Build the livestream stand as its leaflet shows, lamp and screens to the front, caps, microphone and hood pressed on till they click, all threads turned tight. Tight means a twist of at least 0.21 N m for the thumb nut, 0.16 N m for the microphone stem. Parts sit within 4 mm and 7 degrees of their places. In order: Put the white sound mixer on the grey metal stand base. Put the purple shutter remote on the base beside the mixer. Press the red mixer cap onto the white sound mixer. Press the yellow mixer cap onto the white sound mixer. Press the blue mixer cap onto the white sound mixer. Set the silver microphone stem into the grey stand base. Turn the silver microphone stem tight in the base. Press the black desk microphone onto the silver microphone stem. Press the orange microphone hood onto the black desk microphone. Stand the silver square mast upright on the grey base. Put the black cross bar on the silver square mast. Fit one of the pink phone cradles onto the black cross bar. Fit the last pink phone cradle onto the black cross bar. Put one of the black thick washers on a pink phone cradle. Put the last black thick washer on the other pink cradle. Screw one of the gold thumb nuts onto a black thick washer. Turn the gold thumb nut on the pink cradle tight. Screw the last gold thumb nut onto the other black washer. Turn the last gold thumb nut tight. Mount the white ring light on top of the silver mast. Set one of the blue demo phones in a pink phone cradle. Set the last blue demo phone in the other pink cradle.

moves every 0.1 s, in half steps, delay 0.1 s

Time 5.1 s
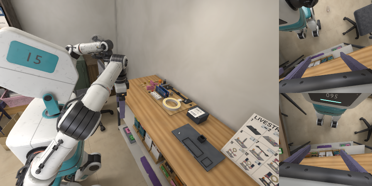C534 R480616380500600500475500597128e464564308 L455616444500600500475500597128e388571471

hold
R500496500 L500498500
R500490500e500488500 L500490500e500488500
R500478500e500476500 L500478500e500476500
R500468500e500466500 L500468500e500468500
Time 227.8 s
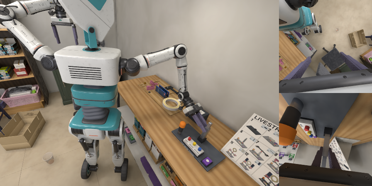C534 R615652375543545422588501548023e566553449 L367565505500600500400500504128e322520449

hold
hold
R502500501502498501510
R502500504
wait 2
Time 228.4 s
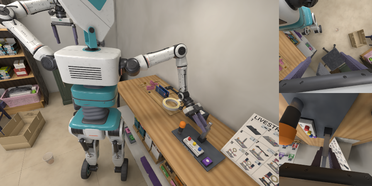C534 R615652376543546422587501549033e566552449 L367565505500600500400500504128e322520449

hold
hold
hold
R490492515
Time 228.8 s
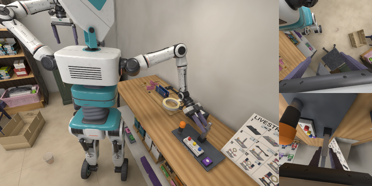C534 R615652376543546423587501549033e566552449 L367565505500600500400500504128e322520449

R482480531
R482454539501500498500
R483436541505502496500
R490454556514506493500
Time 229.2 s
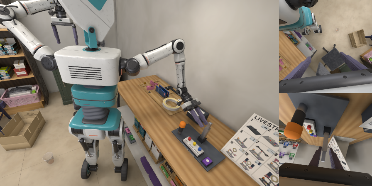C534 R612645383544546423587499550033e562546453 L367565505500600500400500504128e322520449

R498482570525510487500
R502502578530512486500
R504512579531512485503
R505514577531514485500
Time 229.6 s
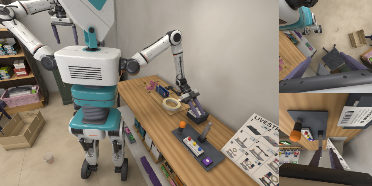C534 R612641398544557430589482541033e555534455 L367565505500600500400500504128e322520449

R502512578530514486500e490482493
R504512579529514488500e491484496
R504512579531514489504
R502512578531514489500
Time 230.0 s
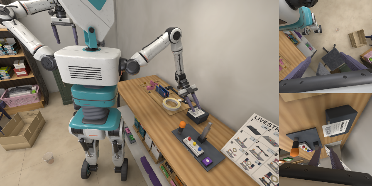C534 R612644416543567440590465525037e553530453 L367565505500600500400500504128e322520449

R502512578531516489500
R504512579531518489500
R504512579530518491500
R502512578530518491500
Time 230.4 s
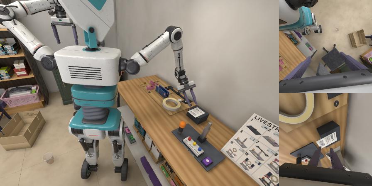C534 R613647434542577451589454503037e553529450 L367565505500600500400500504128e322520449

R502510578531518492503
R501510579530518493500
R503510580529518495500
R504512579529520495500
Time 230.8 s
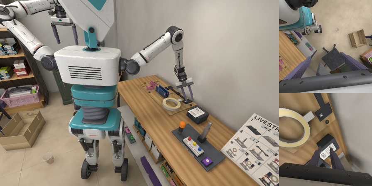C534 R613649451540584464584451479038e554529449 L367565505500600500400500504128e322520449

R502512578531520496500
R502510578531520496500
R503508580530520498500e506512509
R503510580530520498500e507516512
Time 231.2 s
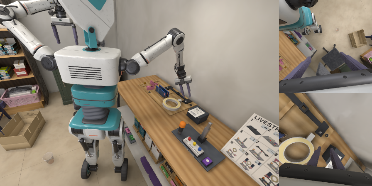C534 R614651469538590478578456455040e556532448 L367565505500600500400500504128e322520449

R501510579529522500503
R502508578529522500500
R504508579529522500500
R503508580529520502500
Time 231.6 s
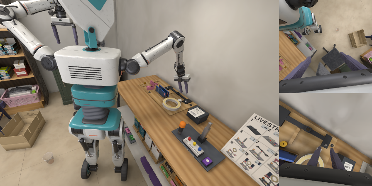C534 R614653487536593492568468434040e558536450 L367565505500600500400500504128e322520449

R501510579528520504504
R501508579528522504500
R501510579528522504500
R503520573526520505500
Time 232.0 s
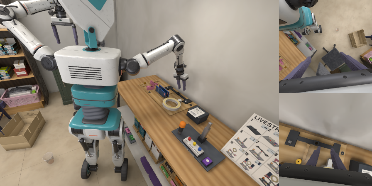C534 R615655505533594506555486418044e561542453 L367565505500600500400500504128e322520449

R501532560523518505500
R502536537515510503500
R501534513
R499520502
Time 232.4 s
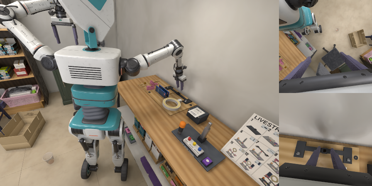C534 R615662516532594515546499411044e562550457 L367565505500600500400500504128e322520449

hold
hold
hold
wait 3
R499514497501500503500
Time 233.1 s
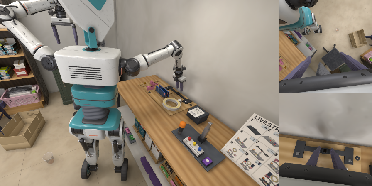C534 R615664516532593516547499412044e562551458 L367565505500600500400500504128e322520449

R496528495
R498540496501500503500
R498542499
R499536497
